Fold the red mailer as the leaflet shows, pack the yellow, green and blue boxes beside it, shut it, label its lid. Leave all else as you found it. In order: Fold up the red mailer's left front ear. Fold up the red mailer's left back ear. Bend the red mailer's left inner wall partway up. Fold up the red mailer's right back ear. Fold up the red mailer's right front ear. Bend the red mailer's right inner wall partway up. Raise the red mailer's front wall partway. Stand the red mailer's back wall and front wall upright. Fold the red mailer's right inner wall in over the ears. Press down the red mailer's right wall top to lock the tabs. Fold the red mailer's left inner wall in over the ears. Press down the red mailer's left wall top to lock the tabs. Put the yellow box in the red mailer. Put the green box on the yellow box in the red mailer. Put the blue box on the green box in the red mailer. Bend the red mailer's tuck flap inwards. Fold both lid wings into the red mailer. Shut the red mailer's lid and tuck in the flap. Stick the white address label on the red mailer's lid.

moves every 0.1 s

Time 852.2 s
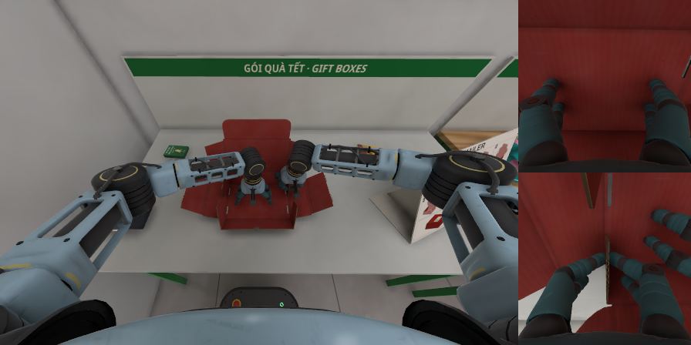C551 R529638346500597524400500498000t518497629i519510629m481531631r481469631e592563296 L495649336500600501400500498112t519566631i519434631m481434631r481566631e430576299 E500552

R499504500 L500474497t500488500r500487500e494487504
R500505500 L501451497t500489499i500512500m500512500e491477507
R500505500 L500433496t500490500i500511500m500511500r500491499
L485433492t500488500i500512500m500511500r500490499
L465443488t500488500i500512500m500511500r500490499
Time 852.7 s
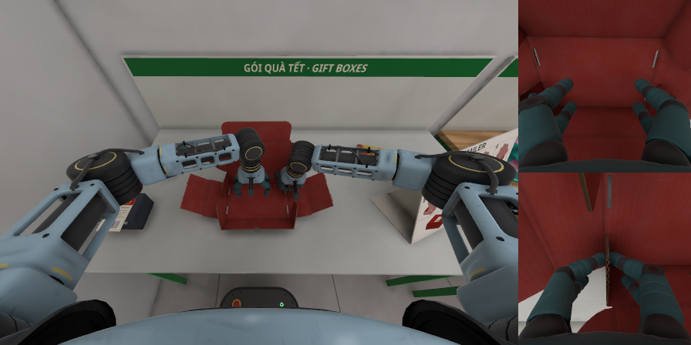C551 R529639346499597524400500498000t518497629i519510629m481531631r481469631e592563296 L492628334500600501400500498075t519545631i519454631m481453631r481548631e425568301 E500552

L444464485499501500500t500489500i500511500m500511500r500489500
L433483484t500488500i500512500m500511500r500488500
L435496485t500488500i500512500m500511500r500488500
L446501488t500495500i500510500m500511500r500488500e457494475
L466501492t500496500i500505500m500505500r500495500
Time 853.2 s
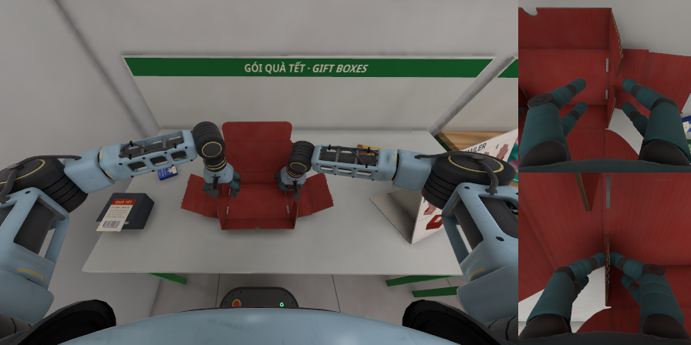C551 R529639346500597524400500498000t518497629i519510629m481531631r481469631e593563296 L469622328501600500400501499045t519530631i519469631m481469632r481532631e404564292 E500552

L483501496i500504500m500505500r500495500
Lt500487497i500517496m500517496r500484496
Lt500499500i500502500m500502500r500497500
Lm500499500
hold
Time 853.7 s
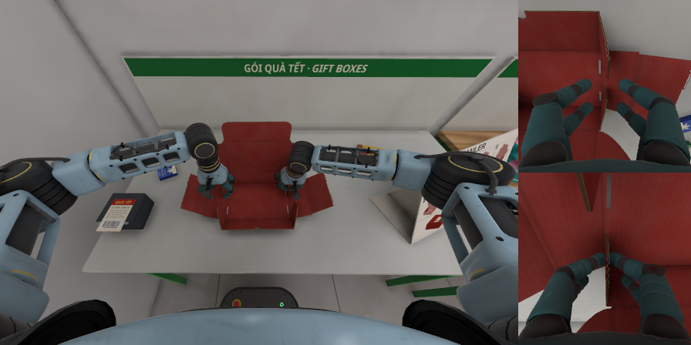C551 R529639346499597524400500498000t518497629i519510629m481531631r481469631e592563296 L466623328500600500400500499036t519527631i519475631m481474631r481526631e400563290 E500552

hold
Li500498500
L500500499
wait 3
L500512499500499500500
L501523499
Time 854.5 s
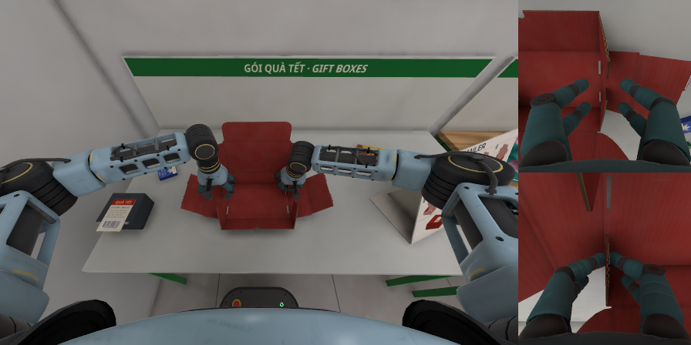C551 R529639346499597524400500498000t518497629i519510629m481531631r481469631e592563296 L466625328500600500400500498040t519528631i519472631m481473631r481527631e400563290 E500552

L502532498501499501500
L503534499
L505529499
L506523500500500500500
L505514500
